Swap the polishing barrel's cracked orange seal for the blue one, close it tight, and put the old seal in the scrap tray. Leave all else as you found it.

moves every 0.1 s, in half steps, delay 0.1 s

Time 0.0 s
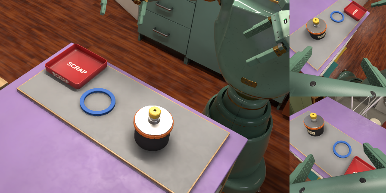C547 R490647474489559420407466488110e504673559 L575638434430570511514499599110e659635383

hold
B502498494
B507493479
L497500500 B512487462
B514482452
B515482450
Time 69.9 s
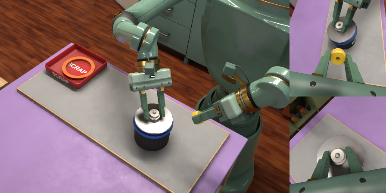C547 R517681406519576437404500471035e491673503 L543667396434573516559538571032e651617377

R502510501
hold
hold
R502498501
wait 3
R500498500500500500515 L486498509497500488500
R499496504500500500540 L471498515494502475500
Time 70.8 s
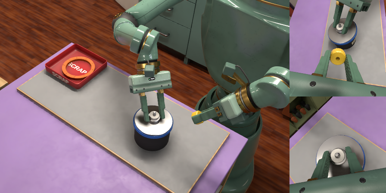C547 R517682406519576437404500472035e491674503 L543667396434573516559538571032e651617377

R494484518497500500540 L460498520493502470500
R490474536494500498535 L459498521491502468500
R490482553484502495500 L459496521490502467500
R490498563470504493500 L459496521490502467500
R491508558464504490500 L459496521490502467500
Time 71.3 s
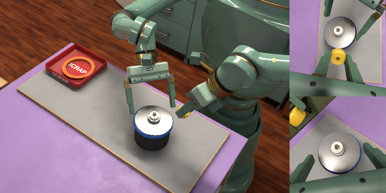C547 R515679413519571432404500473110e489676512 L533667400457590512569524568032e628606382

R494516548464504490500 L460496520490502467500
R499528527464506490500 L461494518490500467500
R501538508466506492500e568570562 L463494519490500467500
R502540497468504493500 L464496518492502471500
R502538491472504494500 L469496514494502475500
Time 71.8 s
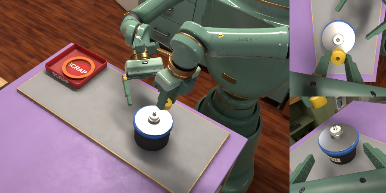C547 R514685423520543412403500477110e501694536 L522666406489599503575507566032e600602398

R503522492484504495500 L484496508495500486500
R502506497
hold
hold
R501508483 L498512503
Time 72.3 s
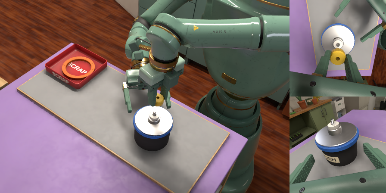C547 R514690422519531407402500480110e509700540 L517665408500600500576500565032e590605407

R501516466 L495526506
R507516458 L498528503
R509514459 L500522503
R510512460 L500518503
R509510462 L502516501
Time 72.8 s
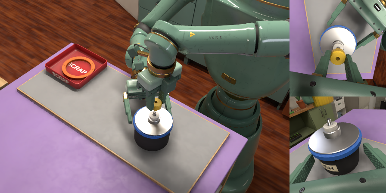C547 R515694413519531407402500480110e511702532 L517671408500600500576500565032e589608406

R507510468 L500514500
R505506476 L500512500
R503504490 L502508501
R501500498 L502502501
hold
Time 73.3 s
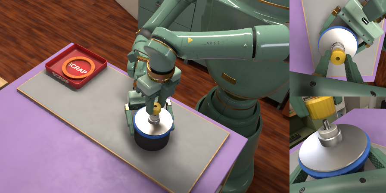C547 R516696405519531407402500480110e512702525 L517675408500600500576500565032e589609405

R502498501500500503460
R502500501500500503460
R499498502500500500460
R500500500500500500490
R500498500500500500490
R500498500500500500490
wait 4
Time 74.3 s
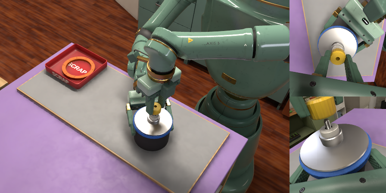C547 R516696405519531407402500480103e512702525 L517675408500600500576500565032e589610405

L502500501
L499504502
L499508502
L502508501
L503506500
L501506498
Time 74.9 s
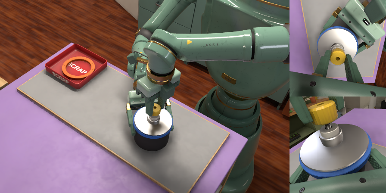C547 R516696405519531407402500480103e512702525 L516676409500600500576500565032e589610405

L500508500
L502508501
L502506501
hold
hold
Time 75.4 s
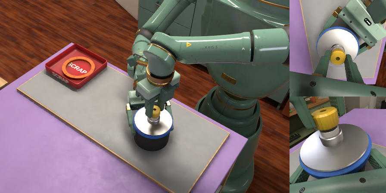C547 R516696405519531407402500480103e512702525 L516678409500600500576500565032e589611405

L502502501500546500500
L502502501499592502500
L503502500499606502500e504522485
L501502498499608502500
L501502498499610502500
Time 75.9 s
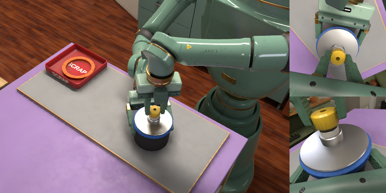C547 R516696405519531407402499480103e512703525 L516678409500600500600500505032e589615403

L501502498499608502500
L501502498499608502500
L501502498499608502500
L501502498499608502500
L504504498500608503500
